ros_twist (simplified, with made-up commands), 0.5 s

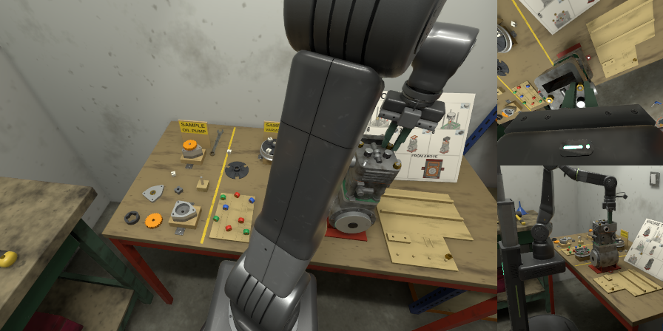R 408 -268 1132, 0 0 -100, -34 -94 0, 14. Base. Head 9 46. Camera -90 11 1517, 69 11 -72, 15 -99 0

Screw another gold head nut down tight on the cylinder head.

twist: {linear: {x: 0.000, y: 0.000, z: 0.000}, angular: {x: 0.00, y: 0.01, z: 0.61}}
gripper: {position: 0.029}
cmd_vel: {linear: {x: 0.000, y: 0.000}, angular: {z: 0.000}}
head: {pan: 0.00, tilt: 0.00}
